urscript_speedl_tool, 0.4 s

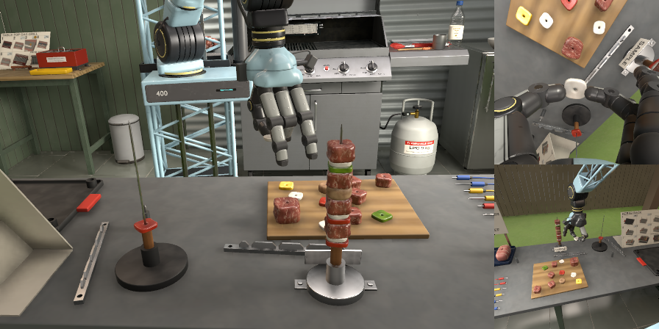R 38 266 777, 2 100 0, 40 0 -92, 26, tips 0 -28 158, 30 95 176, 0 22 160, -30 95 176. Base. Camera 1278, -2 38 92, 100 5 0

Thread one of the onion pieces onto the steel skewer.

speedl(in_tool([-0.255, -0.023, -0.123, 0.00, -0.01, -0.32]), a=5)
rq_move(236)
set_thumb([0.000, 0.000, 0.000])
set_index([0.000, 0.000, 0.000])
set_middle([0.000, 0.000, 0.000])
set_ring([0.000, 0.000, 0.000])
set_base([0.000, 0.000, 0.000])
